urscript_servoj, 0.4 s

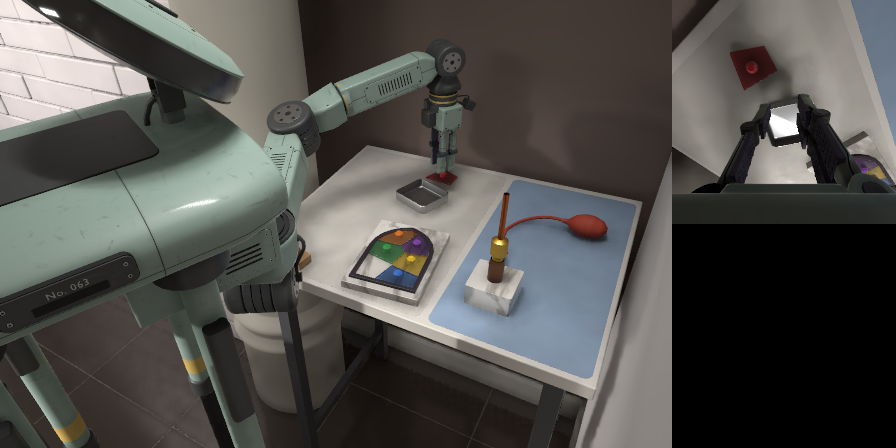R joints -56 105 82 71 77 103 -8, 792 190 89, -1 -1 -100, -17 -98 2, 34. Torso joints 594. Base. Camera 11 -615 698, 42 70 -58, 83 -55 -7
servoj([-0.9694, 1.8294, 1.4245, 1.2359, 1.3520, 1.7964, -0.1364])
rq_move(183)
set_torso([0.594])
set_base([0.000, 0.000, 0.0000])

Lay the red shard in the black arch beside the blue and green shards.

servoj([-0.8148, 1.7976, 1.4824, 0.8963, 1.4507, 1.7793, 0.3496])
